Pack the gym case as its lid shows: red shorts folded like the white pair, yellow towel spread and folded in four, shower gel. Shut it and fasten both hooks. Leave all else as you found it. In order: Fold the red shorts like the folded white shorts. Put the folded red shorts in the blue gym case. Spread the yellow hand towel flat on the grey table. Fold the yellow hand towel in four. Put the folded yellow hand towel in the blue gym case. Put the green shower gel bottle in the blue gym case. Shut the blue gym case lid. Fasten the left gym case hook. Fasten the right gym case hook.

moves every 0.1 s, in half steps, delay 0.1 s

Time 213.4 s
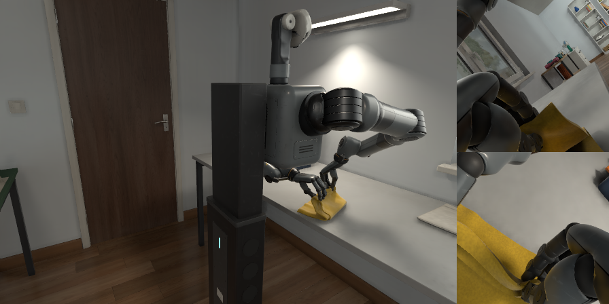C515 R621624546522596481429529564000t517543622i525559625m506558625r487553621e641536465 L596625518547577457444564553001t516457621i525441624m506438625r487443622e492560582

R478520518495500494500 L481520516493500493500
R481520516495500492500 L483522517495500494500
R481520516493500491500 L481522516495500494500
R481520516495500494500 L481518516495500494500
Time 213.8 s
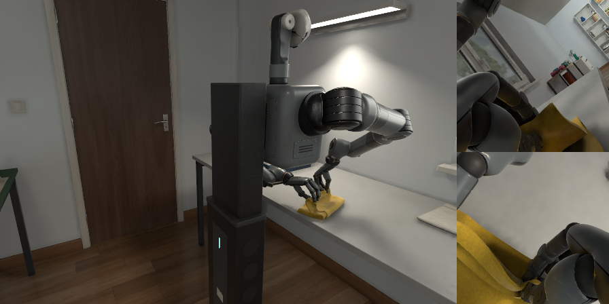C515 R617628549526594477430535562000t517543622i525559625m506558625r487553621e638537471 L592629521550573453447569550001t516457621i525441624m506438625r487443622e490561581

R487512511496500496500 L487510509494500496500
L496504502
hold
hold
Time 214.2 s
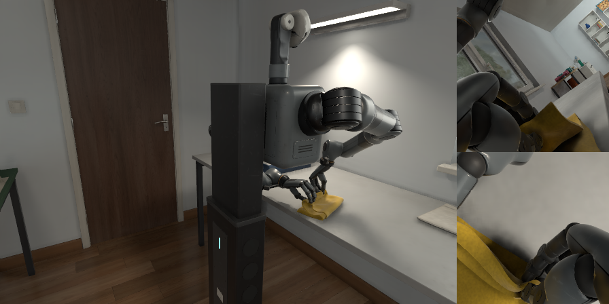C515 R615630552529592473432540561000t517543622i525559625m506558625r487553621e634538476 L589632523553569451450572547001t516457621i525441624m506438625r487443622e489561580

hold
R498500500
R498500500502500500500t504526487 L500500502t505477489r500502499
R498498502506500504500t502516493i499487495m500494497r500502500 L500502502t504486494i499512496m500509497r500501499
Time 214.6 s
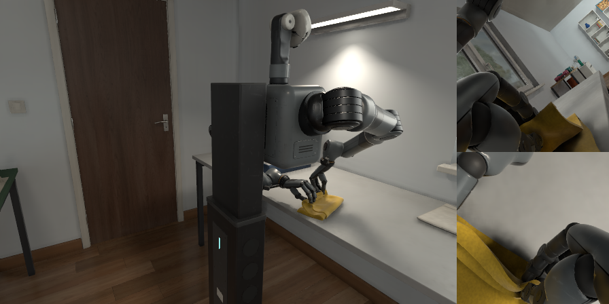C515 R615630552529592474432539561000t517543622i525559625m506558625r487553621e634538476 L589632523553569451449572547001t516457621i525441624m506438625r487443622e489561580

R496498502507500507500t500500499i500496499m500499499r499506500 L498502502t502503500i500502499m500502498r500496499
R496498502505500506500t500485501i501507500m500508500r499514500 L498500502502498502500t501515502i501493500m500496499r499493499
R494498503505500506500t500490501i500501500m500502500r499506500 L496500504t501512502i500496500m500499499
R496498504505500506500t500485501i501508500m500507500r499508500 L496500504500500500500t501515502i501491500m500494500r499492500
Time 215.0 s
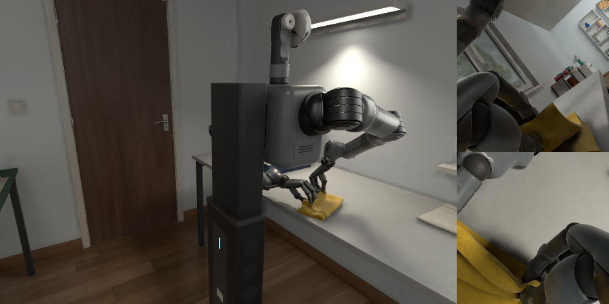C515 R614630552526594477430534563004t517539622i525559625m506560624r486559621e635539473 L589632524552570452449571548006t516462622i525441624m506439624r486441621e489561580

R498500502t500495501i500502500m500502500r500501500 Lt500506501i500496501m500497501r500495500
R498502500502500502500t500495500i500505500m500505500r500504500 L500500500i500497500
R496500502502500502500r500503500 L498502502i500499500m500498500r500498500
R494500505502500502500 L491500507m500499500
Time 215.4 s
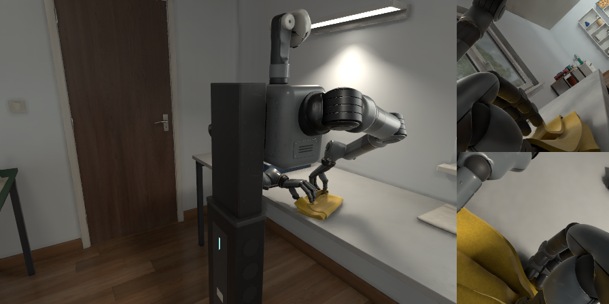C515 R613630553523595480429530564021t517527624i525565625m506565625r486565621e636540472 L589632524552570452449571548024t517474624i525433625m506434625r486433621e489561580

R489500511502500502500 L487500511t500501500
R485500513502500502500 L487500513
R487500511t500499500i500501500m500501500r500501500 L487500513i500499500m500499500
R487500511502500502500 L485500511
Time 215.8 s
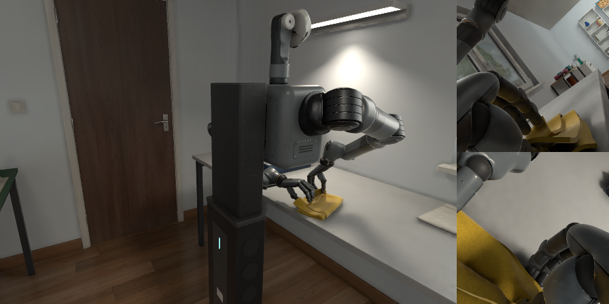C515 R610630555521596481429528564025t517526623i525567625m506567625r486568621e634541474 L586632527552570452449571548025t517474624i525433624m506432625r486432621e487558581

R487498511 L485500511r500499500
R487498511502500502500 L487498511
R487500511 L487498511t500501500
R485502511502500502500 L487500511
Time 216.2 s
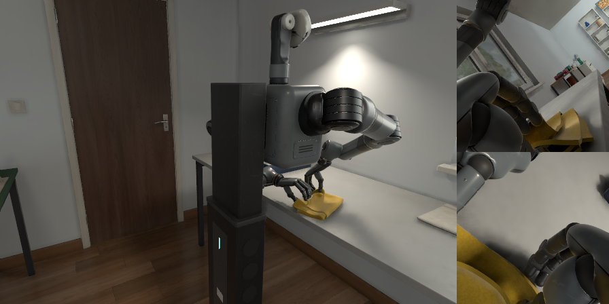C515 R608630557520596482428526564026t517526623i525568625m506568625r486568621e633542475 L583632529552570452449571548026t517474624i525432624m506432625r485431621e486556581

R487500511t500499500i500501500m500501500r500501500 L487500513i500499500m500499500
R487500511502500500500 L487500513
R487496511504500502500t500498500i500502500m500502500r500502500 L485498511t500501500i500498500m500498500r500498500
R489486511504502504500 L485488511504500502500m500499500
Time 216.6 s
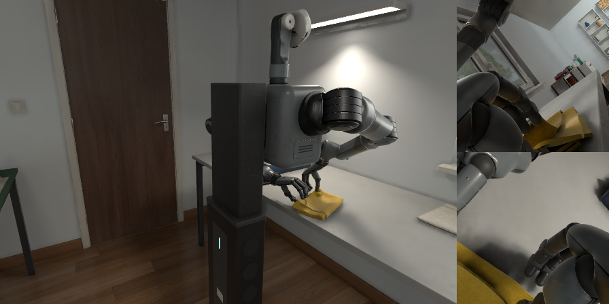C515 R605630560519597483428525565027t517525623i526569625m506569625r485569621e631543477 L580632531552570452449571548028t517475624i526431624m506431625r485431621e485554582

R493478509505504506500t500497500i500502500m500502500r500503500 L485478511506500504500t500502500i500498500m500498500r500498500
R493474509505506506500i500502500m500502500 L485474511505500506500
R493474509505506506500t500497500i500503500m500503500r500503500 L485474511505500506500t500503500i500498500m500498500r500498500
R493474509505504506500m500502500 L485474513505500506500
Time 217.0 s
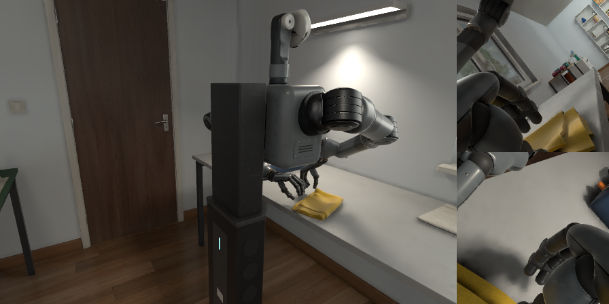C515 R603626562514598486429520567032t517523623i526571625m506571625r485572621e632542476 L577628534550573454446568550031t516477624i526429624m506429625r485429621e482548583

R497472510507508507500t500497501i500503500m500503500r500503500 L483472513505498506500m500498500r500498500
R509468507507516507500 L479468508505494506500i500499500m500499500
R518464503507522507500t500496500i500503500m500503500r500503500 L476464504504490504500t500502500i500499500m500499500r500499500
R522464502507526507500 L476462504504488504500m500499500r500499500
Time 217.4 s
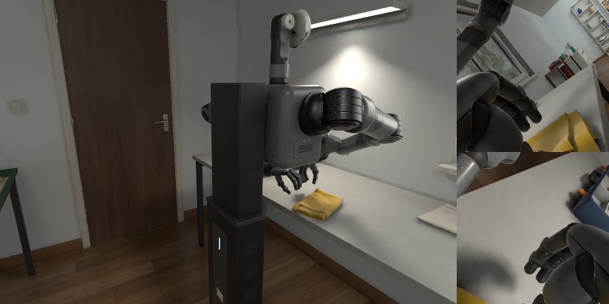C515 R603619565508599491435512575039t517519624i526574625m506575625r485575621e636539472 L572621537547578459441563551035t516479624i526428624m506427625r485427621e478534584

R522464502508526505500i500502500m500502500 L476460504504486504500i500498500r500499500
R522464504508526505500t500498500i500502500m500503500r500502500 L474462504504486504500i500499500m500499500r500499500
R522466504508524505500t500497500i500503500m500503500r500503500 L476464504504488504500t500502500i500498500m500498500r500498500
R516474501506520504500t500497500i500503500m500503500r500503500 L482470502504490504500
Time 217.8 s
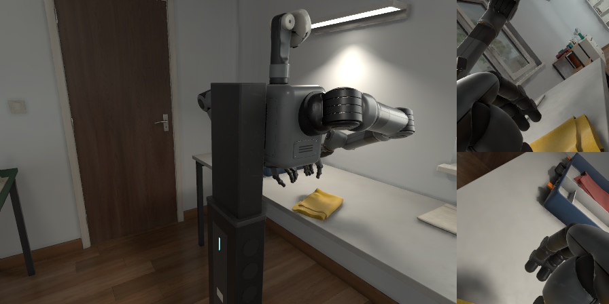C515 R608611565503600496451505587044t517516623i526577625m506578625r485577621e641533467 L567612539548581466434559546038t516480624i526426624m506426625r485426621e476518584

R512480501504516502500 L486478505504492504500m500499500
R512482501504514502500 L486480505502494502500
R510486503504510502500t500499500i500501500 L492486495500496502500e568442522
R506492502 L499494492e545472516
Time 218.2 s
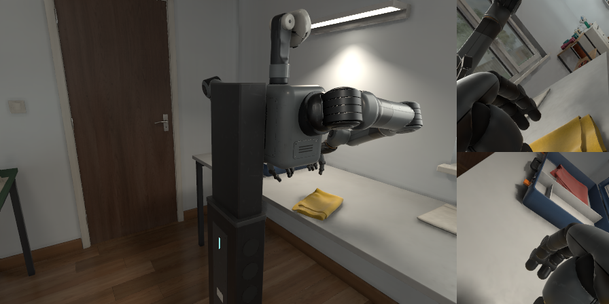C515 R610607566500600499460501592049t517514623i526579625m506580625r485580621e643530465 L564608540548582470430557544040t516482624i526425625m506425625r485425621e483507586

R502498500502502500500 Le516494505
hold
R496500498500500500500
L500500500
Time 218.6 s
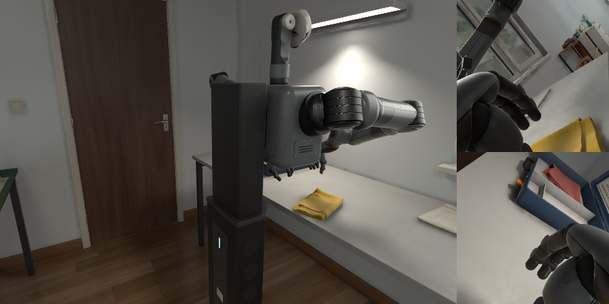C515 R611606566500600501463499593050t517514623i527580625m506580625r485580621e643529464 L564607539548583470430556543041t516482624i526425625m506425625r485425621e489503588

R502500500
hold
hold
R505504492496514500500t500499500i500501500m500501500r500501500
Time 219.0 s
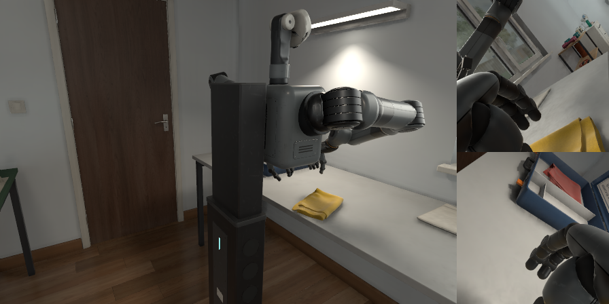C515 R611606566500600501463499593050t517514623i527580625m506580625r485580621e643529464 L564607539548583471430556543041t516482624i526425625m506425625r485425621e489503587

R511510487494526498500
R509508491496520498500
hold
hold
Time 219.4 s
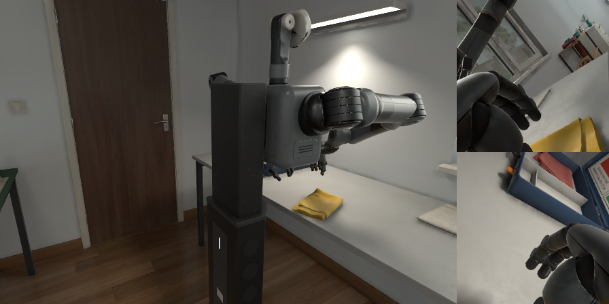C515 R612608564501600498475502597051t517513623i527581625m506581625r484580621e643523466 L564607539548583470430556543041t516482624i526425625m506425625r485425621e489504587

hold
R498498500
R490498501502498504500
R478496504507496509500e502512494
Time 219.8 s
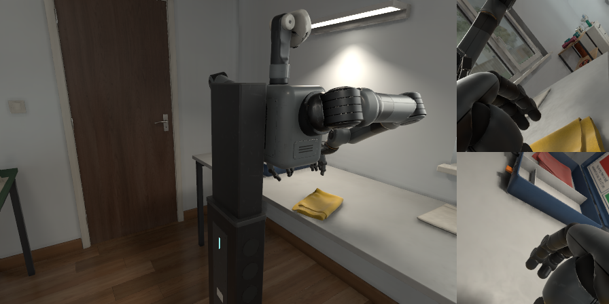C515 R611607564499600498474501597051t517513623i527581625m506581625r484580621e643524465 L564607539548583470430556543041t516482624i526425625m506425625r485425621e489504587

R465492507513494513500e503516490
R453486510518492520500e505526484
R449478514526492522500e506534478
R450470518532496523500e506542474 Le504498500
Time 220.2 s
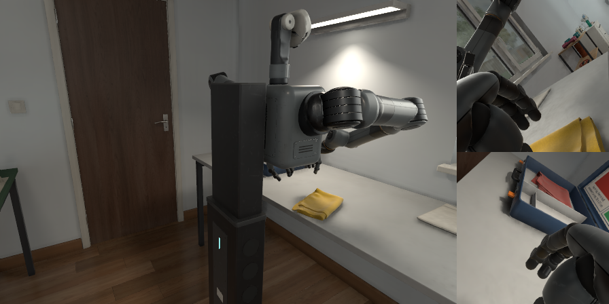C515 R603605567488599509470488595051t517513623i527581625m506581625r484580621e644527464 L564607539548583470430556543041t516482624i526425625m506425625r485425621e489504587

R460466523534504523500e504548470
R476464524536512521500e503554466
R498464526537524517500
R524472526531536513500e495562461
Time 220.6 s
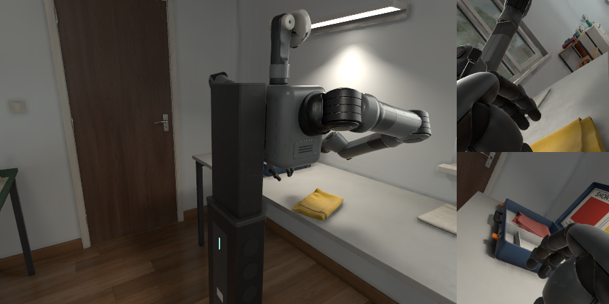C515 R595597573475590535479460589051t517513623i527581625m506581625r484580621e645536458 L564607539548583470430556543041t516482624i526425625m506425625r485425621e489503588

R550484524521546510500e491566461 Le500500500
R573504516507556507500e485568467
R586522507494562503500e482560476
R587538493480562502500e479552486
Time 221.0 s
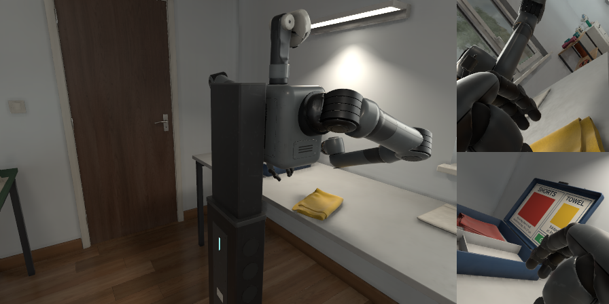C515 R608595578485584553514449585052t517513623i527581625m506581625r484580621e643549450 L564607539548583471430556543041t516482624i526425625m506425625r485425621e489503588

R576550478470558503500e478546494
R559560463461550505500e476542498
R540564451457540508500e478536500 Le496502500
R523562442455532508500e480532500
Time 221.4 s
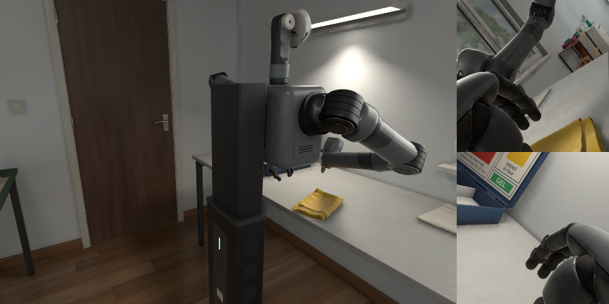C515 R623606572500594534549471582052t517513623i527581625m506581625r484580621e639559448 L564607539548583470430556543041t516482624i526425625m506425625r485425621e489504587

R507558436453524510500e480528502
R495550439457516510500e482524502
R489540445463510511500e486518503
R486528455469506509500e490514503
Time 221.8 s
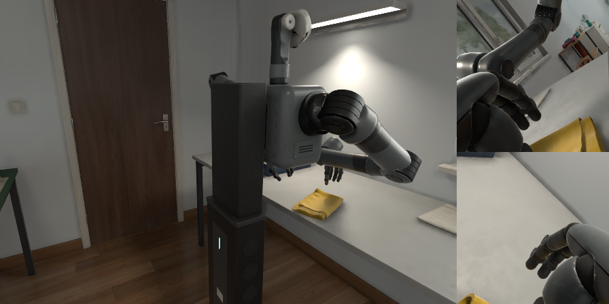C515 R624619557495600503563501577052t517513623i527581625m506581625r484580621e634565448 L564607539548583470430556543041t516482624i526425625m506425625r485425621e489503587

R489518469477502506500e492508503
R493510483488500503500e496504504 Le494502500
hold
R498500498
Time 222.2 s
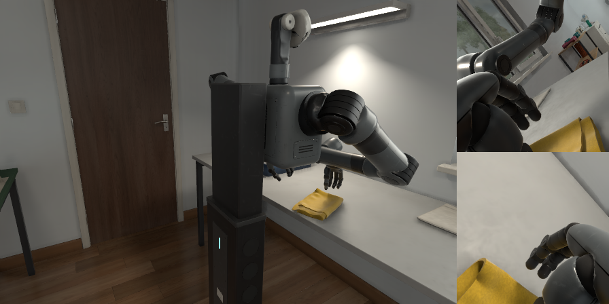C515 R622622551490599489564515575052t517513623i527581625m506581625r484580621e633567448 L564607539548583471430556543041t516482624i526425625m506425625r485425621e489503588

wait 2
Rt500497500i500502500m500502500r500503500
R502504500i500503500m500503500
R502510500
R500512500
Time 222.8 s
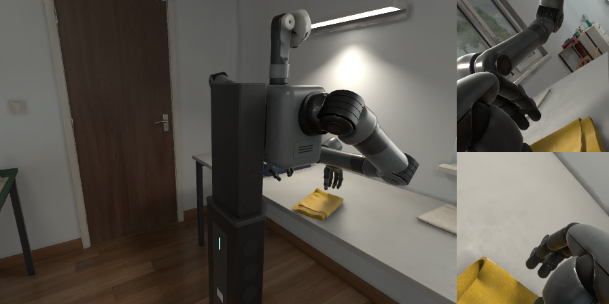C515 R622623551491599489564515575056t517511623i527583625m506583625r484583621e633567448 L564607539548583471430556543041t516482624i526425625m506425625r485425621e489503588

R500512500
R500510500498502500500
R500510498t500499500i500501500m500501500r500502500
R500512500500500500500t500496500i500503500m500504500r500504500
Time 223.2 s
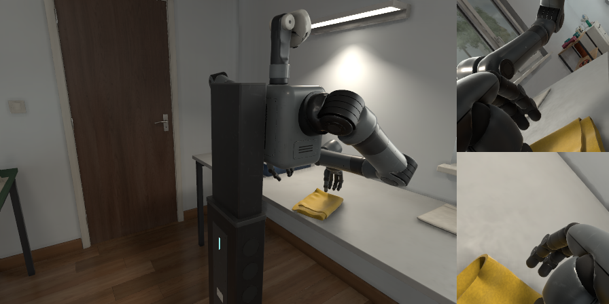C515 R622625551490599488565515575057t516510623i527583625m506584625r484583621e632568449 L564607539548583471430556543041t516482624i526425625m506425625r485425621e489503588

R500512500
R500510500
R500510500i500501500
R500512500
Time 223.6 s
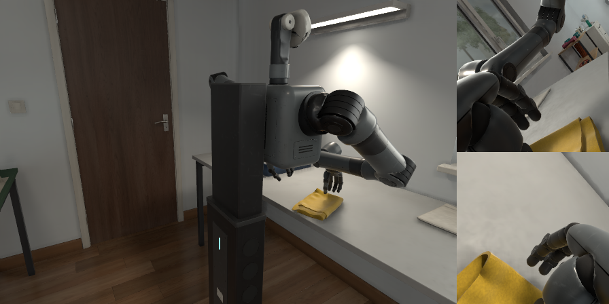C515 R622628551490599488565515575064t516507623i527586625m506587625r484587621e631569449 L564607539548583471430556543041t516482624i526425625m506425625r485425621e489503588

R500512500
R500510500
R500510500
R500512498
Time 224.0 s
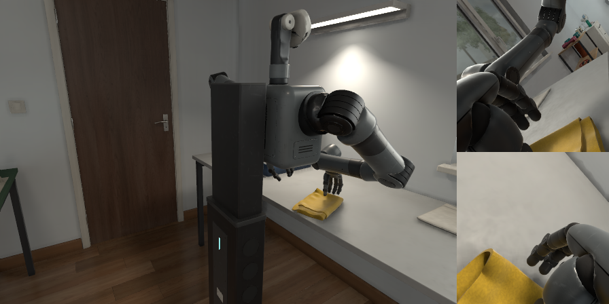C515 R622630551490599488565515575064t516506623i527586625m506587625r484587621e630570449 L564607539548583471430556543041t516482624i526425625m506425625r485425621e489503588

R500512498
R500512500
R500510500
R500510500
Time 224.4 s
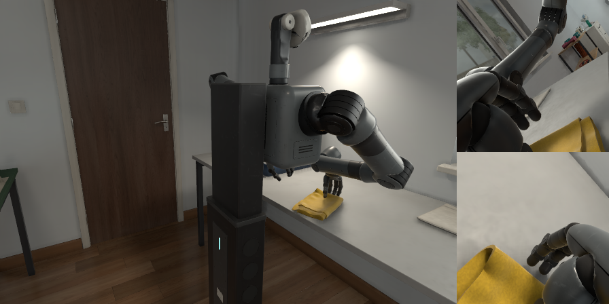C515 R622633551490599488565515575064t516506623i527586625m506587625r484587621e630570449 L564607539548583471430556543041t516482624i526425625m506425625r485425621e489503588

R500512500
R500512500
R500510500
R500510500
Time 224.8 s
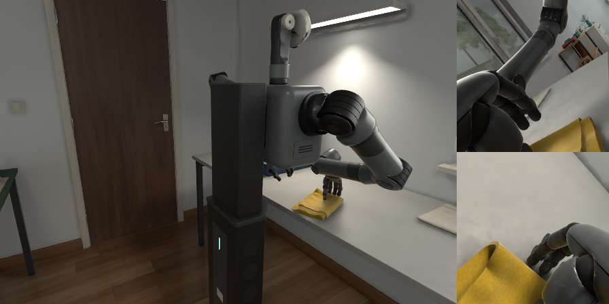C515 R622635551490599488565515575064t516506623i527586625m506587625r484587621e629571449 L564607539548583471430556543041t516482624i526425625m506425625r485425621e489503588

R500512500
R500500500
Rt501501500i500501500
hold
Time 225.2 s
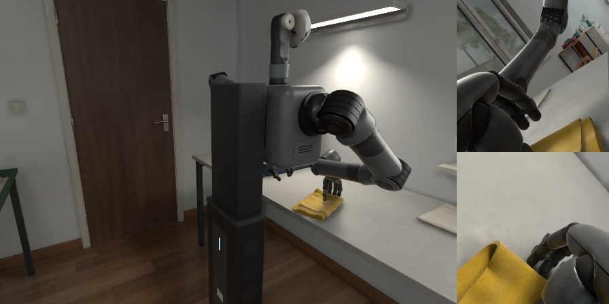C515 R622636551491599489565515575064t516506623i527586625m506587625r484587621e629571449 L564607539548583471430556543041t516482624i526425625m506425625r485425621e489503588

hold
hold
hold
Rt501502501
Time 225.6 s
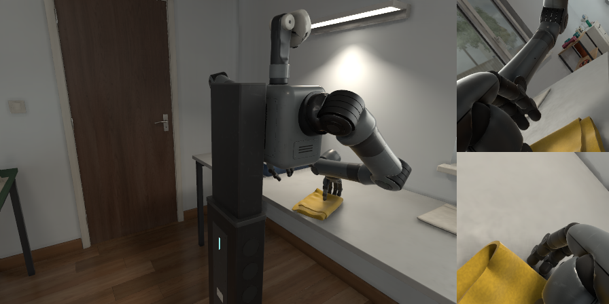C515 R622636551490599488565515575065t517506623i527587625m506587625r484587621e629571449 L564607539548583471430556543041t516482624i526425625m506425625r485425621e489503588

R500504498
R498508498502500498500
R498508498504500498500
R498506498504500498500
R498506498504500498500
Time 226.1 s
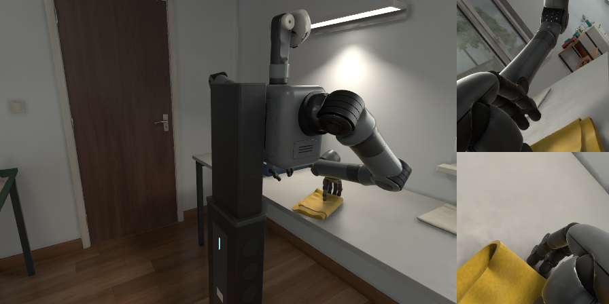C515 R622636551491599490565513575064t517506624i527587625m506587625r484587621e629572448 L564607539548583471430556543041t516482624i526425625m506425625r485425621e489503588

R498506498504500496500t501500500i500499500m500499500
R498506498502500498500t500499500r500497500
R496506496498500502500t501508500i500495500m500497500r501494500
R496506496t500498500i500499500m500499500r500498500
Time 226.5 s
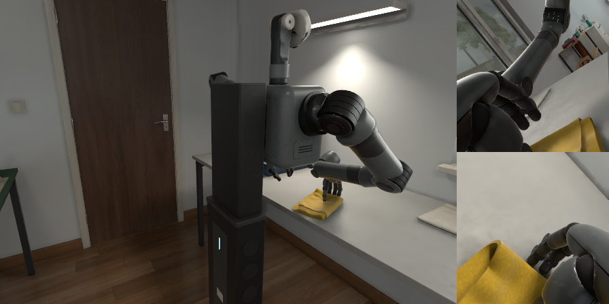C515 R622636551493599492565510575064t517506624i527586625m506587625r484587621e628572447 L564607539548583471430556543041t516482624i526425625m506425625r485425621e489503588

R496506496498500502500t500503500i500496500m500495500r500497500
R496506496496500502500t500503500i500496500m500495500r500497500
R495508494496500504500i500495500m500495500r500496500
Rt501503500i500495500m500495500r500496500
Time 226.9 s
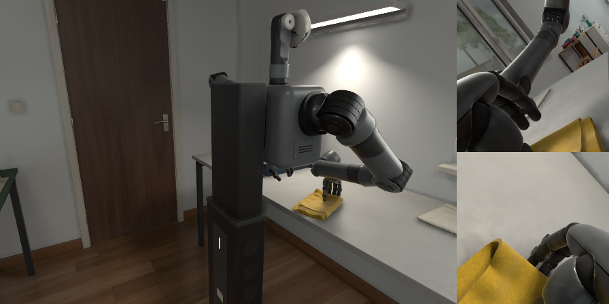C515 R622636550491599489564514575055t516510624i527581625m506582625r484581621e629572447 L564607539548583471430556543041t516482624i526425625m506425625r485425621e489503588

R497508494496500502500t501504500i500496500m500496500r500496500
R495508494496500504500t501504500i500495500m500496500r500496500
R495508494496500504500t501504500i500495500m500496500r500496500
R495508494496500504500t501504500i500495500m500496500r500496500
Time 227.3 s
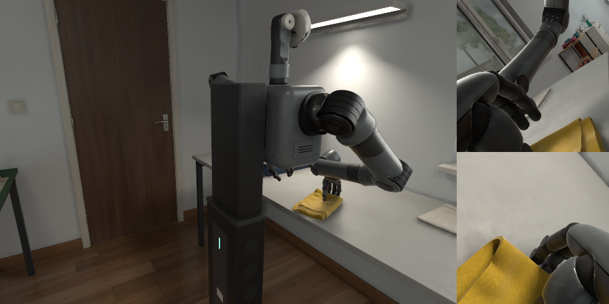C515 R621636549489599488564517575047t516514624i526577625m506577625r485577621e629572448 L564607539548583471430556543041t516482624i526425625m506425625r485425621e489503588

R495508494496500504500t501504500i500495500m500496500r500496499
R495508494496500504500t500505500i500496500m500496500r500496499
R495508494496500504500t500505500i500496500m500496500r500496500
R495506494496500504500t500505500i500496500m500496500r500496500
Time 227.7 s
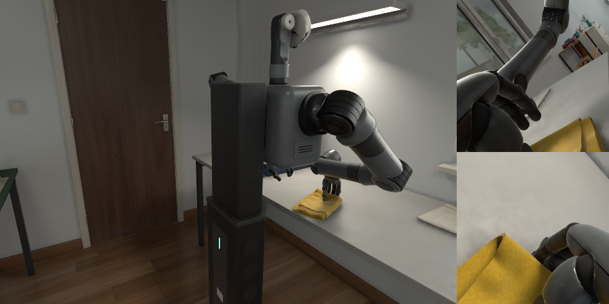C515 R620636548486598485564520574038t516518624i526572625m506572625r485572621e629572448 L564607539548583471430556543041t516482624i526425625m506425625r485425621e489503588

R497506494496500502500t501505500i500496500m500496500r500496500
R497506494496500502500t501505500i500496500m500496500r500496500
R495506494496500504500t500505500i500496500m500496500r500496500
R495506494496500504500t500505500i500496500m500496500r500496500
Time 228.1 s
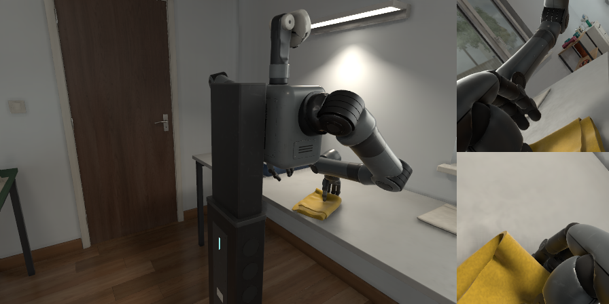C515 R620636548485597483563523574030t517522624i525568625m506568625r486568621e629572448 L564607539548583471430556543041t516482624i526425625m506425625r485425621e489503588

R497506494496500504500t500505500i500496500m500496500r500496500
R497506494496500504500t501505500i500496500m500496500r500496500
R497506494496500502500t500505500i500496500m500496500r500496500
R496506496496500502500t500506500i500495500m500495500r500496500
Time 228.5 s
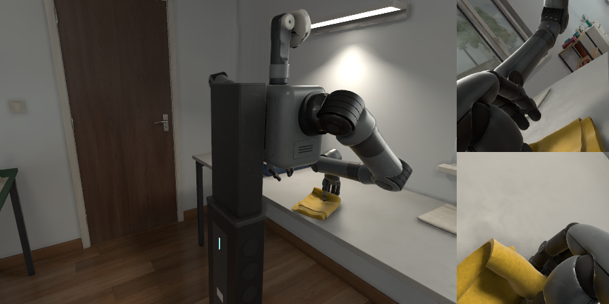C515 R619636547482596480563527573021t516526624i525564625m506564625r486564621e629571448 L564607539548583471430556543041t516482624i526425625m506425625r485425621e489503588

R496508496496500504500t501504499i500498499m500498499r500496500
R498508496496500504500t502517495i499491497m500494497r501494500
R498508496496500502500t504530490i499484495m500490496r501494500
R500506498496500502500t504535486i498481493m500489496
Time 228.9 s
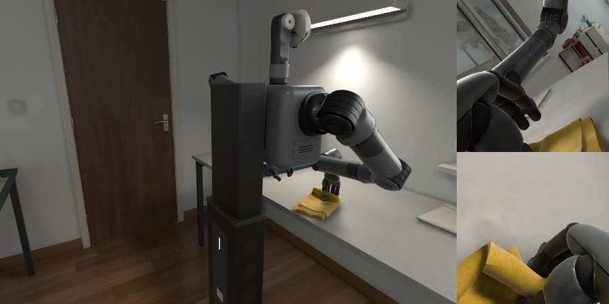C515 R618637546480595478562530572017t516528624i525561624m506562624r486559622e629571449 L564607539548583471430556543041t516482624i526425625m506425625r485425621e489503588

R500506498496500504500
R500508498m500491496
hold
Rt505531487i499483493m500490496r500497499
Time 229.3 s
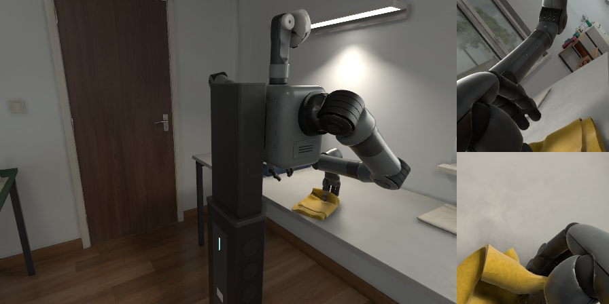C515 R618637546478595476562533572011t516532623i525559624m506559624r487557622e629571450 L564607539548583471430556543041t516482624i526425625m506425625r485425621e489503588

R498508498
Ri499482493
Rt505532487r500497499
hold
Rm500490496r500496499
Rm500489496
R498500496500500498500t505532486 L512498523500498500500
R496492496502500496500i498481492r500494498 L526496552500494500500e508490501
R496486496 L534494569500494500500e496498498
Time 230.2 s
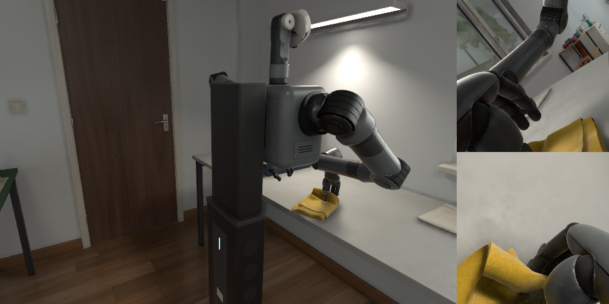C515 R618636546479595476562532572010t516532623i525559624m506558625r487555621e629571450 L565606542548583471429556542041t516482624i526425625m506425625r485425621e491502588

R499480494502500496500t505532486 L536492571500494500500e486506497
R498476496504500496500r500495498 L534492571500492500500e478514496
R496476496504500498500 L534492571500492498500e472524496
R498468496504500496500 L534494571500492498500e470534496
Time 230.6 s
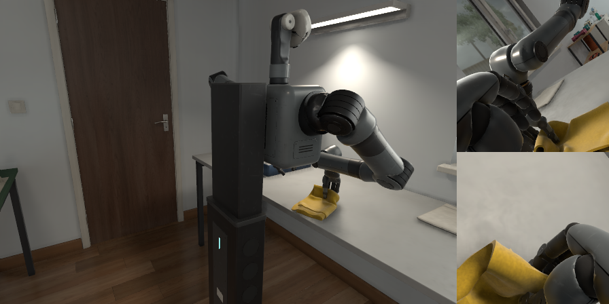C515 R618632545481596478562529573010t516532623i525559624m506558625r487554621e630570448 L572605556549583473427556539041t516482624i526425625m506425625r485425621e488503587

R498454496507500493500 L536494571500492500500e472540496
R498446496509500493500 L533482567500488498500
R499446494509500493500 L525466560499480494500e540454507
R499444494509500493500 L524458554497474492500e560430507
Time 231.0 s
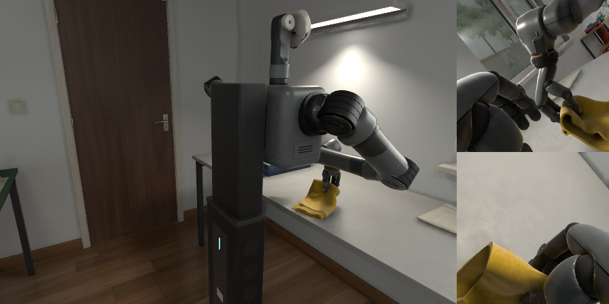C515 R617621544486598484564521574009t516533623i525559624m506558625r487553621e633568444 L580602574553582477425558532041t516482624i526425625m506425625r485425621e487504587

R499446492509500493500 L524456554499472492500
R499448492509500493500 L523456558499472492500
R499446494507500493500 L521456558499474490500
R498462498504500494500 L515470539500480494500
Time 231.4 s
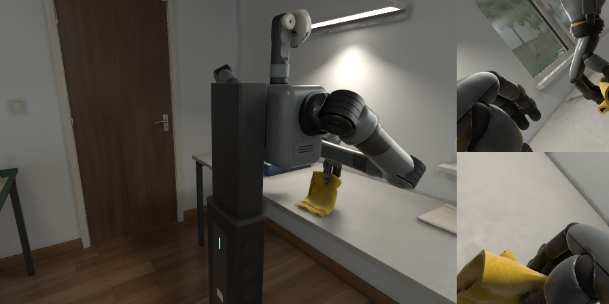C515 R617610543492599491565512575009t516533623i525559625m506558625r487553621e635566442 L586592586561578486424563516041t516482624i526425625m506425625r485424621e497493587

R498484500m500489495 L505488516
hold
R500500500
hold
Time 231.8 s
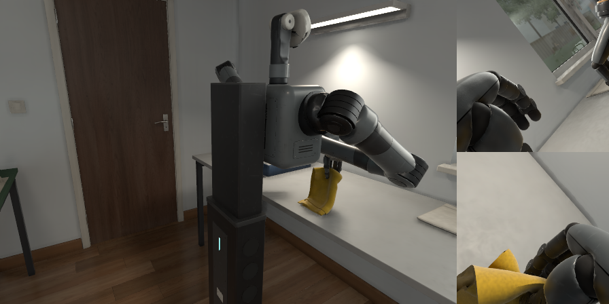C515 R617606543494599492565510575009t516533623i525559625m506558625r487553621e635566442 L587589590563577491424564511041t516482624i526425625m506425625r485424621e498491586

hold
hold
R498500500
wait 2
R506480497504502496500
R515458493508502495500e515484487
